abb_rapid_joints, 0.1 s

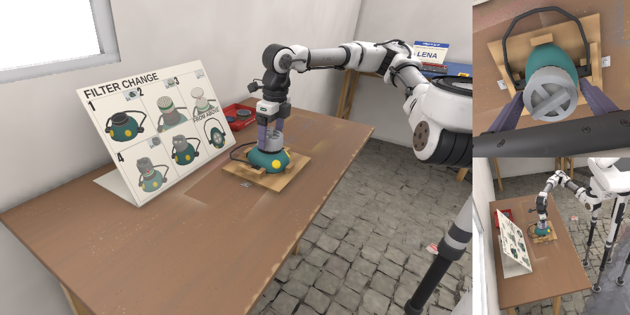R joints 65 102 -81 123 -75 91 58, 637 -14 914, 0 1 -100, 0 -100 -1, 87. Torso joints 562. Base. Camera 299 646 1280, 49 -71 -51, -81 -58 2
MoveAbsJ [65.1,101.7,-81.1,122.5,-75.3,90.8,58.5], vmax, fine, tool0;
g_MoveTo 86.5;
Set_torso [562.3];
Set_base [0.0,0.0,0.0];

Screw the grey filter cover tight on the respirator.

MoveAbsJ [64.7,98.5,-79.2,122.7,-77.1,93.7,30.2], vmax, fine, tool0;
Set_torso [561.1];
Set_base [-0.1,0.1,0.0];
